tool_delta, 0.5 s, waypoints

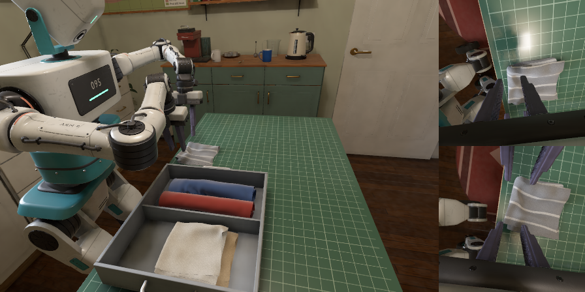R -178 443 774, 6 98 20, 98 -2 -22, 36. L -152 437 879, -3 98 -21, 98 -2 -22, 36. Base. Camera 508, -3 50 87, 100 5 0

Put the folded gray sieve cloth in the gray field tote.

R496494545500500502506 L505496550500500502500 B500500500
